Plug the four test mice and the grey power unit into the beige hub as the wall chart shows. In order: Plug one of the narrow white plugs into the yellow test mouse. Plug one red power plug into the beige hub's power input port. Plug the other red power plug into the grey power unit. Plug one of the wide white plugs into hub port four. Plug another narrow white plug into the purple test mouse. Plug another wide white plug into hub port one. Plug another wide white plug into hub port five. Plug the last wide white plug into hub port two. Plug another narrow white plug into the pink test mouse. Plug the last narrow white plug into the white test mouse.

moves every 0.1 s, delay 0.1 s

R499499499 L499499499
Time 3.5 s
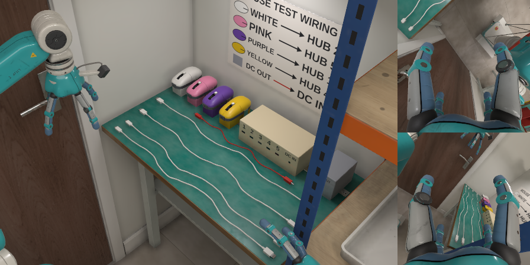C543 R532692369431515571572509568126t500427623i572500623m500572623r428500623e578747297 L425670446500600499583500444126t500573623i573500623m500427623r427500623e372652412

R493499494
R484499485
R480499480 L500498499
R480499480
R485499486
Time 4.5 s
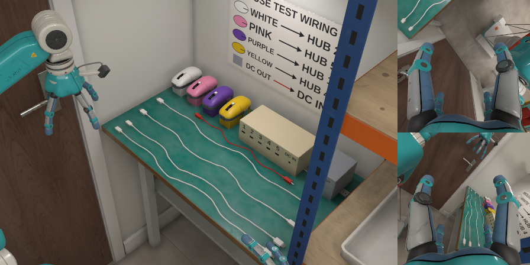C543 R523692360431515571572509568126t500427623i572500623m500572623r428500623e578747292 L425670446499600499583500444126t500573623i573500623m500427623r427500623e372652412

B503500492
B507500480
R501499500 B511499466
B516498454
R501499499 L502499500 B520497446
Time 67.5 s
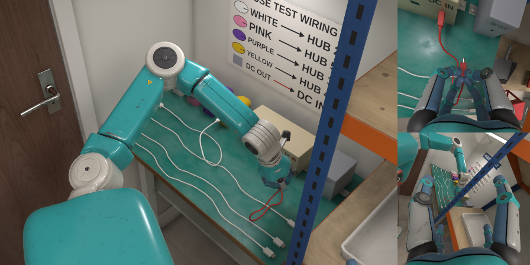C543 R553659327483515598598509515126t500427623i572500623m500572623r428500623e552709233 L556733444535593514592463516004t500510621i514500623m500492621r493500621e480657473

L525514488510509508500
L518512493508506507500
L512507496506504505500
L505503499504502502500
hold
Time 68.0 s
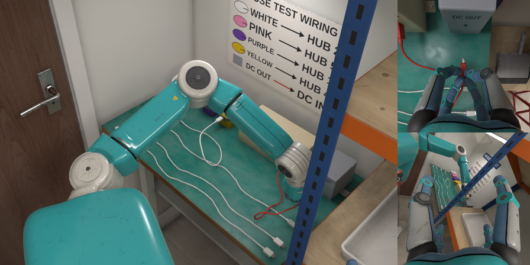C543 R553659327483515597598509515126t500427623i572500623m500572623r428500623e552709233 L568740438525594523597475496004t500510621i514500623m500492621r493500621e498661460

L499498500
hold
L499498499500500500500
L499499500
L505499505499501502500
L514500514496502504500
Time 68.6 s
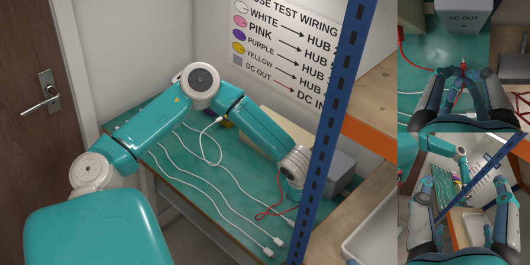C543 R553659327483515597598509516126t500427623i572500623m500572623r428500623e552709233 L569740438525594525597475495004t500510621i514500623m500492621r493500621e499661460

L519500519495502505500
L519500519497502504500
L514499514498501502500
L508498508
L504498505
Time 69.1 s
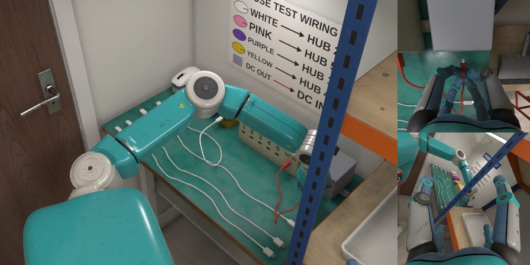C543 R553659327483515598598509515126t500427623i572500623m500572623r428500623e552709233 L577741446519597518598482493004t500510621i514500623m500492621r493500621e502667459

L503498503
L503498503
L503499503
L503499503t500473478i460500462m500536463r536500462
Lt500470474i458500455m500538456r538500455
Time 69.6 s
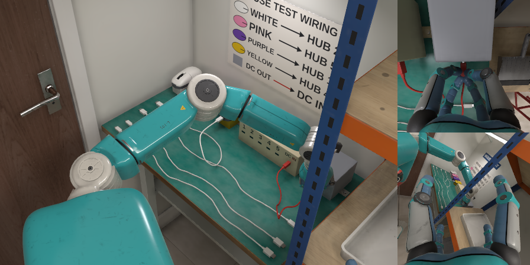C543 R553659327483515597598509515126t500427623i572500623m500572623r428500623e552709233 L579741448519597518598482494004t500510621i514500623m500492621r493500621e503669458

Lt500468470i456500449m500540450r540500449
hold
hold
L503499504
L504499505
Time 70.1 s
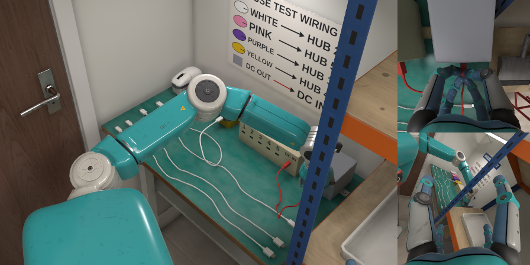C543 R553659327483515598598509516126t500427623i572500623m500572623r428500623e552709233 L579741448519597517598482494004t500510621i514500623m500492621r493500621e503669458

L505499506501500499500
L506499506502500498500
hold
L505499505502500497500
L502499503502500497500
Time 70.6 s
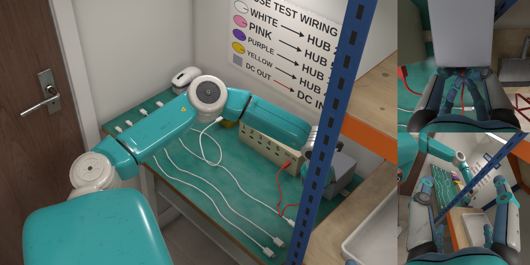C543 R553659327483515598598509516126t500427623i572500623m500572623r428500623e552709233 L580741449519596519598482493004t500510621i514500623m500492621r493500621e503669458

L501499502
L500499500
L498499499501500499500
hold
Lt500469472i457500452m500539454r539500453
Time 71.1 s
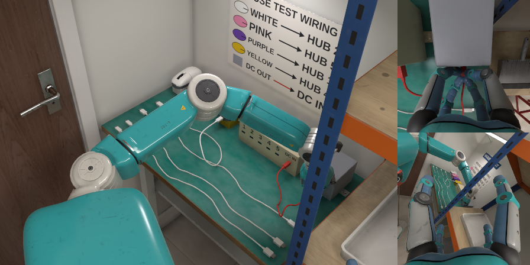C543 R553659327483515597598509516126t500427623i572500623m500572623r428500623e552709233 L580741449522595520598479493004t500510621i514500623m500492621r493500621e502668458

Lt500472476i459500458m500537460r537500459
Lt500471476
Lt500471474i458500455m500538457r538500456
L499499500t500479483i466500470m500530472r530500471
Lt500497496i488500491m500507493r506500493
Lt500512502i508500500m500486501r486500501
L498498498t500514503i511500501m500483502r482500502
Lt500515503i513500502m500481503r481500503
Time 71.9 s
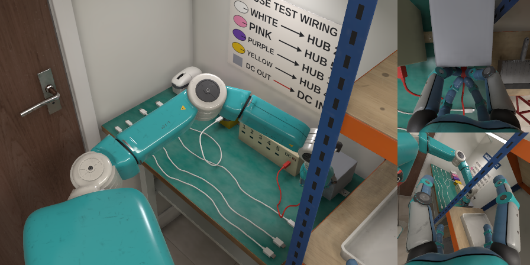C543 R553659327483515597598509516126t500427623i572500623m500572623r428500623e552709233 L580741449522595521598479493015t500516621i516500621m500487620r488500621e502668458

Lt500507501i508500501m500491502r490500502
Lt500501500i503500500m500498500r497500500
Lt500498500i503500501m500501500r501500500
L498497500
L494488499499498498500
L488478498497495496500i503500501
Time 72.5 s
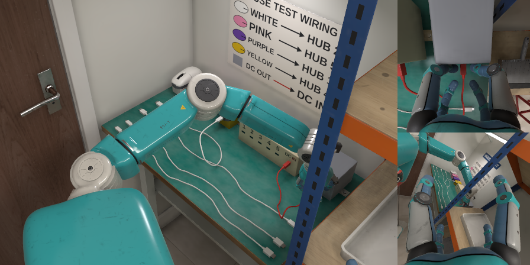C543 R553659327483515597598509516126t500427623i572500623m500572623r428500623e552709233 L580741449522595521598479493035t500524623i523500623m500476623r475500623e502668458

L482476499495492493500i501500500
L478480501493490490500i499500500
L473485504492488490500e467484522
L468488507492486491500
L460491513493485493500
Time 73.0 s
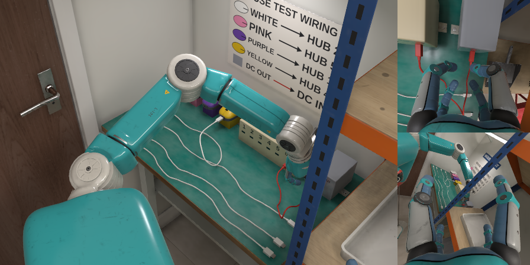C543 R553659327483515597598509516126t500427623i572500623m500572623r428500623e552709233 L570731449532593516593466511035t500524623i525500623m500476623r476500623e489659468

L454493520495486495500
L451496524497487498500
L452497525498488500500
L453498527499489501500
L454499530500489502500e454500511
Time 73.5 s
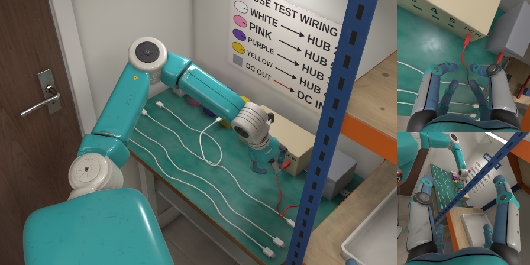C543 R553659327483515597598509516126t500427623i572500623m500572623r428500623e552709233 L546728460536592517584460537035t500524623i524500623m500476623r476500623e464656479

L456499533500489502500e455502508
L458498534500489502500e456506506
L460499536501488502500e457508504
L461499538501488501500e459509501
L462499539501488501500
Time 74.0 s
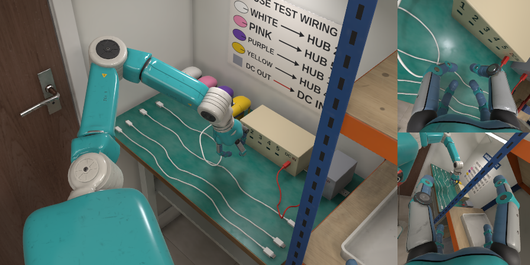C543 R553659327483515597598509516126t500427623i572500623m500572623r428500623e552709233 L522728478529593524575462554035t500524623i524500623m500476623r476500623e440659484

L462499539501489501500
L462499539501489501500
L462498539501488501500
L462498540501488501500
L463499540501488501500
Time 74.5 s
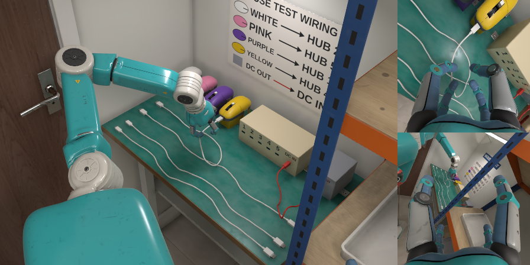C543 R553659327483515597598509516126t500427623i572500623m500572623r428500623e552709233 L502728499522593531562462569035t500524623i524500623m500476623r476500623e419665482

L464500541501488502500
L466500542500488502500
L467500542499488503500e491504497
L468501543498488504500e498504500
L470502545498488504500
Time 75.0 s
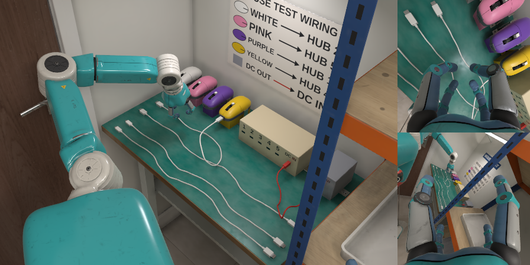C543 R553659327483515597598509516126t500427623i572500623m500572623r428500623e552709233 L482729522511593534546464581035t500524623i524500623m500476623r476500623e409668478

L473505545497487505500
L477511540496485506500
L481517534495484506500
L487521527495484505500
L492523519496484505500
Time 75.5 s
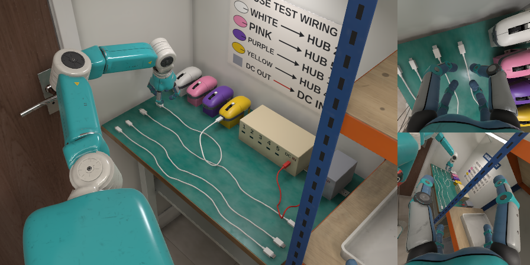C543 R553659327483515598598509515126t500427623i572500623m500572623r428500623e552709233 L468734544494596528526475593035t500524623i524500623m500476623r476500623e419666482

L496521512497487504500
L498515506498491503500
L499507502499495501500
hold
L500499500500500500500
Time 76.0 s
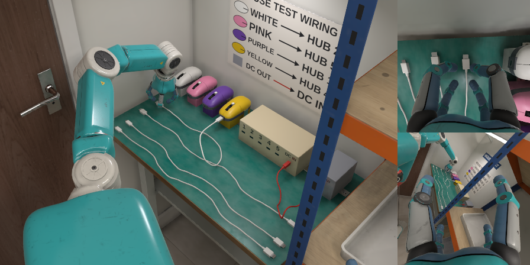C543 R553659327483515597598509515126t500427623i572500623m500572623r428500623e552709233 L466744550483597520507481598035t500524623i524500623m500476623r476500623e433668486

hold
hold
L498505503498498498500
L498512506496497496500
L499514506496497496500
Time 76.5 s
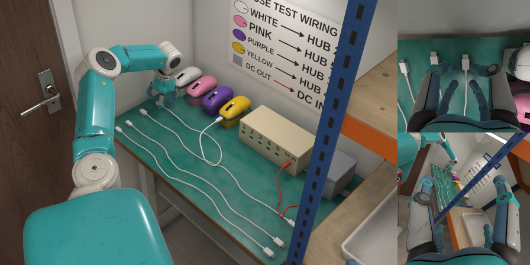C543 R553659327483515598598509516126t500427623i572500623m500572623r428500623e552709233 L465745550484597518506483598035t500524623i524500623m500476623r476500623e434668486

L499512504498498498500
L499507502499499499500
hold
L499500500
hold
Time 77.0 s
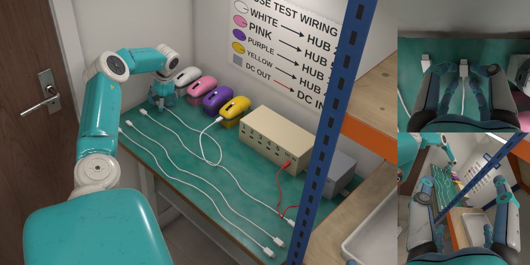C543 R553659327483515598598509516126t500427623i572500623m500572623r428500623e552709233 L465750552487598513502487599034t500524623i524500623m500476623r476500623e438672487

Lt500496500i495500500m500503501r503500501
L499500499t500495500i494500500m500504501r504500501
L500500499t500495500i494500499m500504500r505500500
L499501500t500495500i494500500m500505500r506500500
Lt500495500i494500500m500505500r506500500
Lt500495500i497500500m500505500r505500500
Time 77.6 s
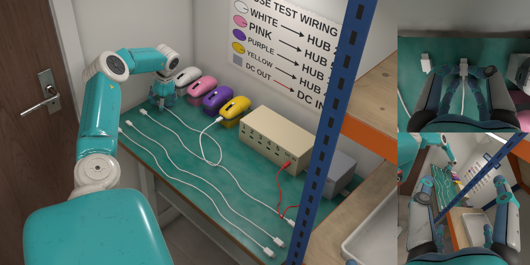C543 R553659327483515597598509516126t500427623i572500623m500572623r428500623e552709233 L466751552487598513502487599024t500518623i518500623m500480623r481500623e438672487

L498501500t500501500i501500500m500505500r506500500
Lm500505500r506500500
Lm500505500r506500500
L498501500m500505500r506500500
Lm500506500r501500500
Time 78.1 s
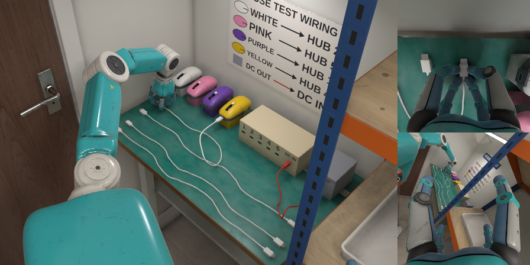C543 R553659327483515598598509516126t500427623i572500623m500572623r428500623e552709233 L466751552487598514502487599017t500518623i518500624m500487623r489500624e438672487

Lt500499500i498500499m500502499r502500499
Lt500493497i489500495m500510494r511500494
hold
L498501500m500509495
Lm500508496
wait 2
L498493500501501500500
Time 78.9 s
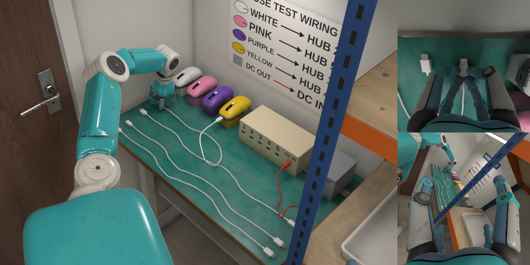C543 R553659327483515598598509516126t500427623i572500623m500572623r428500623e552709233 L466751552487598514502487599012t500516622i517500623m500491623r490500623e438672487

L499484498502503499500
L500475495505506497500
L501471493508510495500t500494497i490500495m500509495r511500494
L502473491509512495500t500493497i488500495m500510494r512500493
L503477490510513495500t500492497i487500494m500511494r513500493
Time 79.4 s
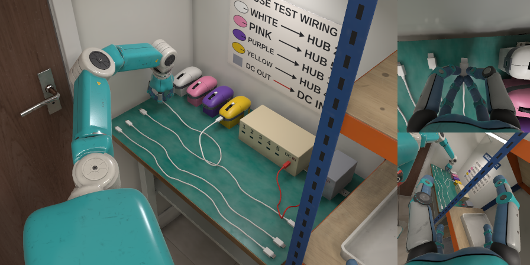C543 R553659327483515597598509516126t500427623i572500623m500572623r428500623e552709233 L466742551493597522511479597010t500515622i516500623m500492622r492500623e428667485

L506480485510515496500t500492496i486500493m500513493r514500492
L508482479509515497500t500490495i484500492m500514492r516500491
L512484471507516498500t500489495i483500491m500515491r517500490
L515487464505517500500t500489494i482500490m500517489r518500488
L518491458502517502500t500488493i480500489m500518488r519500487
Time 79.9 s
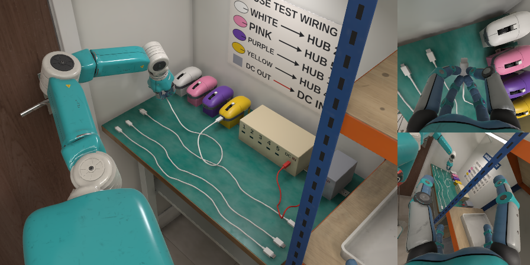C543 R553659327483515597598509516126t500427623i572500623m500572623r428500623e552709233 L470732541507592538534462586009t500515623i516500623m500492623r492500623e410667479

L521494454500517503500t500487493i479500488m500519487r521500486
L524496454500517504500t500486492i478500487m500520486r522500485e499502500
L526497455500516504500t500485492i477500486m500521485r523500484e504502503
L529497457499517503500t500484491i475500485m500522484r524500483
L532498459499517502500t500483490i474500484m500523483r525500482
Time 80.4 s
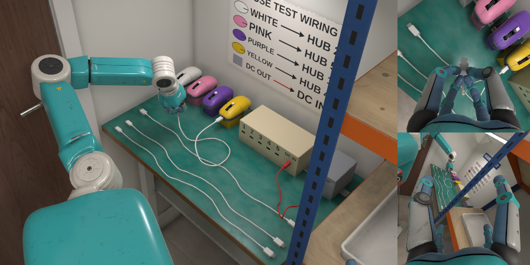C543 R553659327483515597598509516126t500427623i572500623m500572623r428500623e552709233 L483729517514592537561462569009t500515623i516500623m500492622r493500623e407668477

L534499461500517502500i473500483m500524482r526500481
L536500462500518502500t500482489i472500482m500525481r527500480
L537501463500518502500t500481488i471500480m500526479r528500478
L538501464500517501500t500480488i470500479m500527479r529500477
L538503465500517501500t500480487i469500478m500528477r529500476
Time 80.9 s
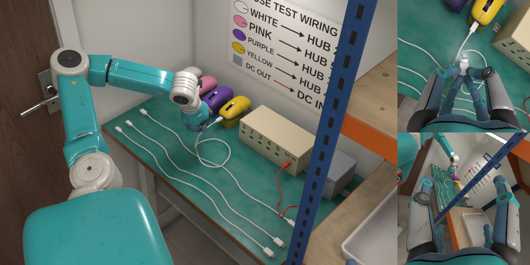C543 R553659327483515597598509515126t500427623i572500623m500572623r428500623e552709233 L502729496522592531582465545009t500515623i516500623m500492622r493500623e420664482

L538505466501518501500t500479486i468500477m500529476r530500475
L538507470502518501500t500478486i467500476m500530475r531500474e543493503
L538510474503517502500t500477485i466500474m500531474r532500472
L535513479504516503500t500477484i466500473m500531472r533500471
L530516484505515504500t500476483i464500471m500532471r533500470
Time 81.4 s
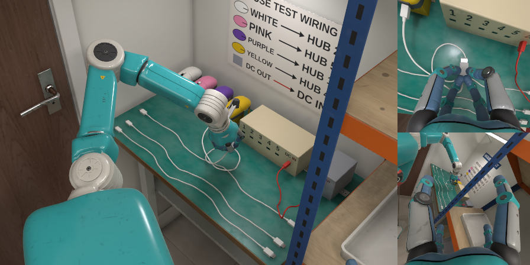C543 R553659327483515598598509515126t500427623i572500623m500572623r428500623e552709233 L523733479528592526593467515008t500514622i516500624m500493622r493500623e442661484

L522514491504512504500m500533470r534500469
L515510495503508503500t500475482i463500469m500533468r535500467
L507505498502504501500t500474481i462500468m500534467r535500466
Li462500467m500535466r536500465
hold
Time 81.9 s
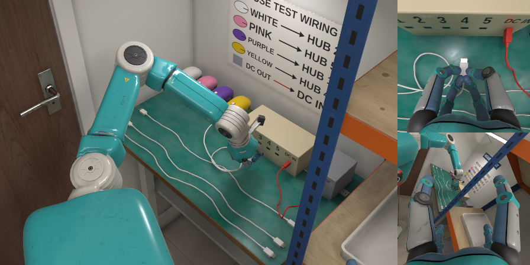C543 R553659327483515597598509515126t500427623i572500623m500572623r428500623e552709233 L534740474527593526596473495008t500514622i516500624m500493622r493500623e457662484

hold
hold
L510499509499500503500
L519500518497499507500
L521501519497499506500
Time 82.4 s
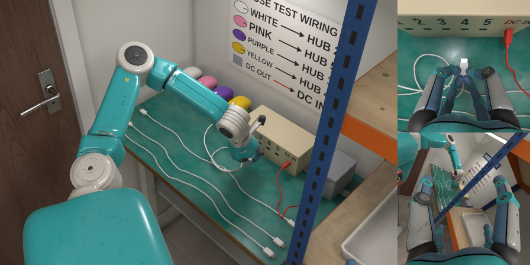C543 R553659327483515597598509516126t500427623i572500623m500572623r428500623e552709233 L536740476526593526597475495008t500514622i516500624m500493622r493500623e459663483

L518500516499499504500
L512498511
L506498506e505499498
L503499504e503497498
L503498503
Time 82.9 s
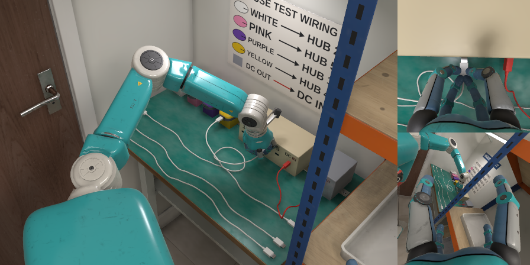C543 R553659327483515597598509515126t500427623i572500623m500572623r428500623e552709233 L544740483519595524598482497008t500514622i516500624m500493622r493500623e467664481

L503498503t500472478i460500463m500536462r538500461
L503498504t500469474i457500456m500539455r540500454
Lt500467470i455500450m500541449r542500447
Lt500465468i455500447m500541446r542500444
L502498503
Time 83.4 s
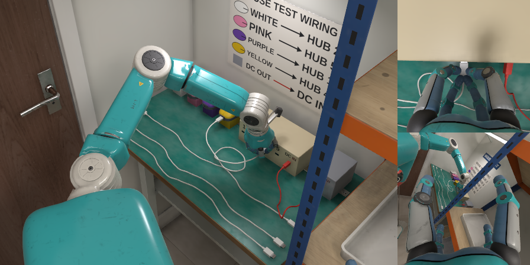C543 R553659327483515598598509515126t500427623i572500623m500572623r428500623e552709233 L545740484518595523598482497008t500514622i516500624m500493622r494500623e468664481

hold
hold
L503499504
L505499505500500500500
L506499506501500501500
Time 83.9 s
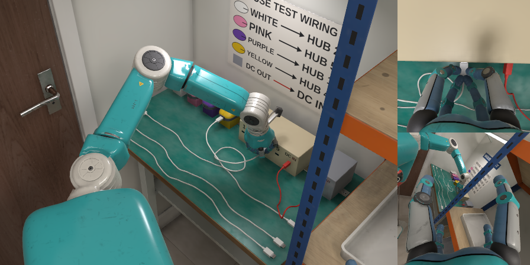C543 R553659327483515598598509516126t500427623i572500623m500572623r428500623e552709233 L545740484518596523598482497008t500514622i516500624m500493622r494500623e468664481

L507499506502500501500
L505499505501499499500
L503499504499500497500
L502499504
L501499502
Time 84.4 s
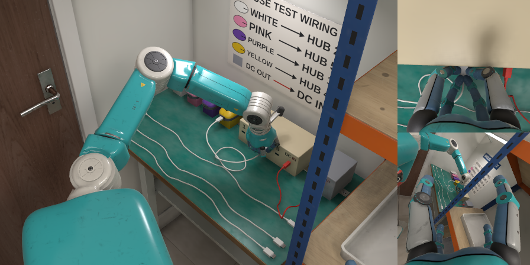C543 R552659326483515598598509516126t500427623i572500623m500572623r428500623e552709233 L546740485517596523598483497008t500514622i516500624m500493622r494500623e470664481

L500499501
L499499500
L498499499
hold
Lt500469474i457500456m500539455r540500454
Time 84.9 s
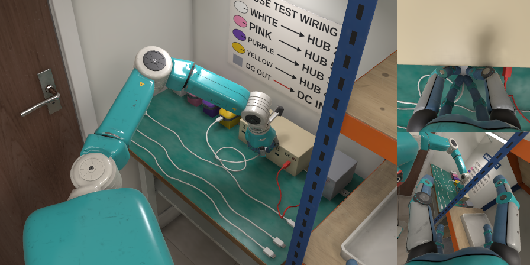C543 R553659327483515597598509516126t500427623i572500623m500572623r428500623e552709233 L546740485519595523598482497008t500514622i516500624m500493622r494500622e469664481

Lt500470477i458500460m500538459r539500458
Lt500469475i457500457m500538457r539500455
L499499500t500477483i465500471m500530471r531500470
Lt500494495i487500491m500506492r506500492
Lt500508500i506500499m500486500r485500500
L498498498t500510501i509500499m500482501r481500501
L497498498t500511503i510500501m500481503r480500503
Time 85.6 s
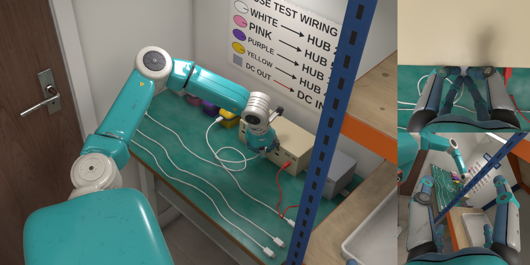C543 R553659327483515597598509516126t500427623i572500623m500572623r428500623e552709233 L546741485519595523598482497011t500515621i516500622m500491620r491500620e469664481

Lt500505501i506500501m500491501r490500501
Li502500501m500498501r498500501
Lt500499500
L499496499
L497487495500502499500r501500500
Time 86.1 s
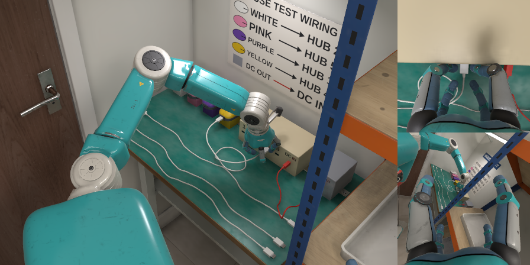C543 R553659327483515597598509516126t500427623i572500623m500572623r428500623e552709233 L545740484519596523598482497036t500524623i524500623m500475623r475500623e468664481

L493477490501506498500
L490474486502511497500
L490477482503516496500
L491484481504518497500
L493489481504518499500
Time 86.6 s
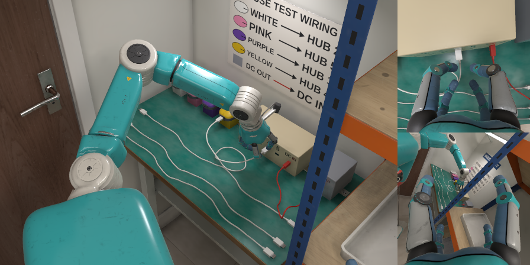C543 R553659327483515597598509516126t500427623i572500623m500572623r428500623e552709233 L542730478528593522595477477035t500524623i524500623m500476623r475500624e460660482

L496493480504519500500
L497495480505519501500
L497497481505518502500
L498498481505518502500e503494497
L499499481505518502500e505495497
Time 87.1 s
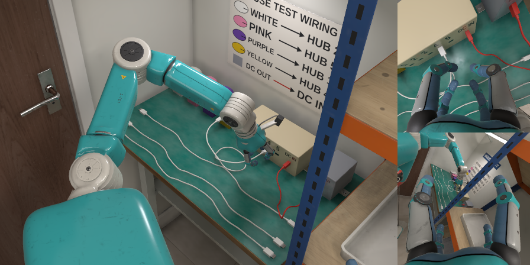C543 R553659327483515597598509516126t500427623i572500623m500572623r428500623e552709233 L540728467534592519581482444035t500524623i524500623m500476623r475500624e457659482

L499499480505518503500
L499501481504518504500
L499502482504519503500
L500504482503519503500
L500505483501519504500
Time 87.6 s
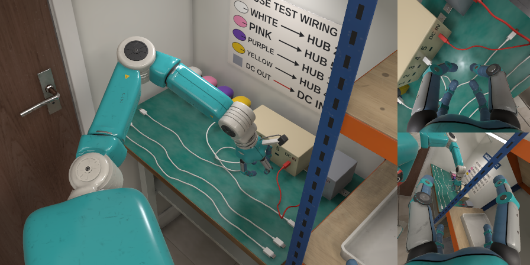C543 R553659327483515597598509516126t500427623i572500623m500572623r428500623e552709233 L540729457535592515557492418035t500524623i524500623m500476623r475500624e460657481

L501508484499518504500
L501510485498518504500
L501512487496518504500
L502514489494518504500
L502517491492516503500
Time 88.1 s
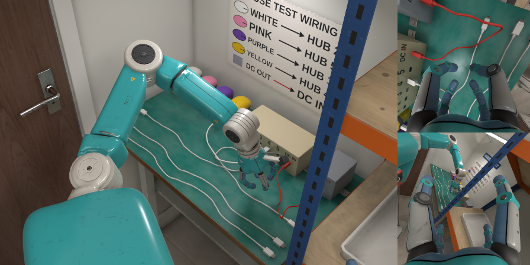C543 R553659327483515597598509515126t500427623i572500623m500572623r428500623e552709233 L541735448530595500527491404035t500524623i524500623m500476623r475500624e464660481

L502517493491515503500e506509501
L502514495492512503500e506509501
L501510497494508502500
L500505498496504501500
hold
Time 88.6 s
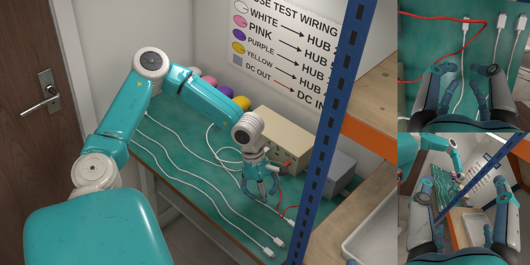C543 R553659327483515597598509515126t500427623i572500623m500572623r428500623e552709233 L542743445523595481506479402035t500524623i524500623m500476623r475500624e467665482

hold
L499499500
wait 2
L501499499t500495500i495500500m500506500r506500500
L502501499501499500500
L504502498501498501500t500495500i494500500m500506500r506500500
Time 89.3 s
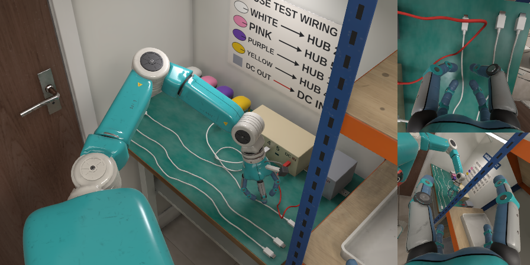C543 R553659327483515597598509516126t500427623i572500623m500572623r428500623e552709233 L542743445523595480506478403032t500523623i523500623m500477623r477500624e468666482

L504503497501498501500t500495500i494500500m500506500r506500500
L504504497501499501500t500495500i494500500m500506500r506500500
L504504498501499501500t500495500i494500500m500506500r506500500
L503505499501499501500t500495500i494500500m500506500r507500500
L501506499t500495499i494500499m500506499r507500499
